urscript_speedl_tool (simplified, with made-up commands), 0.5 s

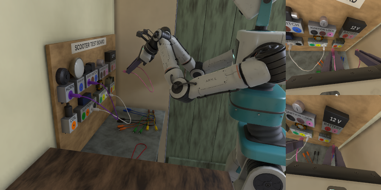R -47 241 1242, -64 71 28, 17 -22 96, 12. L -65 245 1109, -59 70 40, 16 -38 91, 12. Base. Camera 1320, 1 33 95, 100 -3 0

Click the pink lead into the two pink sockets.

right: speedl(in_tool([0.084, -0.004, 0.096, -0.02, -0.10, -0.04]), a=5)
right: rq_move(254)
left: speedl(in_tool([0.094, -0.006, 0.095, -0.03, -0.10, -0.02]), a=5)
left: rq_move(254)
set_base([0.000, 0.000, 0.000])
